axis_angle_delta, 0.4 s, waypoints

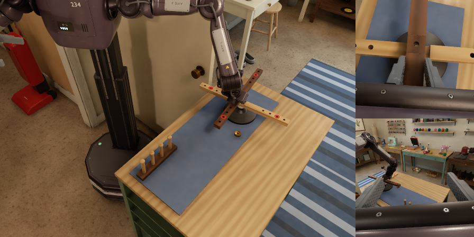R 444 -55 591, -3 100 -7, 100 3 5, 110. L 73 694 128, -53 27 -80, 45 89 0, 31. Base. Camera 1090 529 1087, -66 -8 -74, -12 99 0

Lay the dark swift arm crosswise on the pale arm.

right position: 0.0 0.0 0.0; rotation: 0.75 -0.66 0.10 0.1
left position: 0.8 1.4 -0.4; rotation: 0.83 0.31 0.46 0.4; gripper: 0.0
base: 0.0 0.0 0.0
